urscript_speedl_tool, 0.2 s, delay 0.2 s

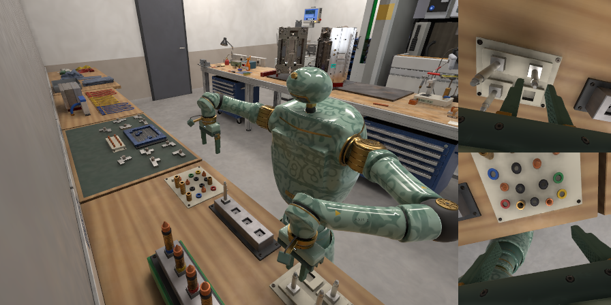R -99 516 1010, 0 100 0, -58 0 82, 110. L 168 599 422, 1 100 1, -58 0 82, 34. Base. Camera 700, -1 48 88, 100 2 0

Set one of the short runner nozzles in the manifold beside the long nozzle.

speedl(in_tool([0.000, 0.000, 0.000, 0.00, 0.00, 0.00]), a=5) # right
rq_move(0) # right
speedl(in_tool([0.002, -0.001, 0.079, -0.04, 0.03, 0.00]), a=5) # left
rq_move(175) # left
set_base([0.000, 0.000, 0.00])
